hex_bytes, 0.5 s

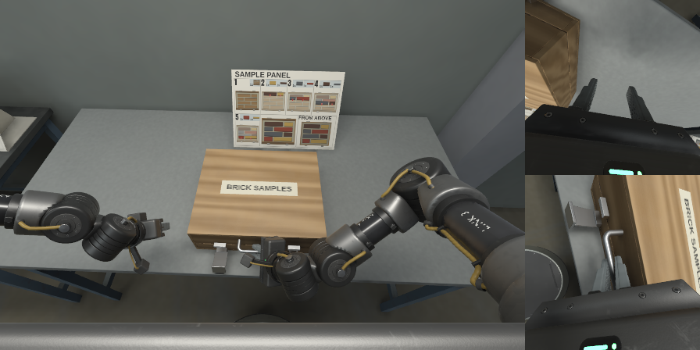R -16 694 233, -42 75 51, 4 -55 84, 10. L -309 670 291, 2 88 48, -99 9 -13, 53. Base. Head 0 54. Camera 782, 0 81 58, 100 0 0

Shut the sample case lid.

7F57DA8317E87FE7E0ECD80080080080080080083B800800800800800
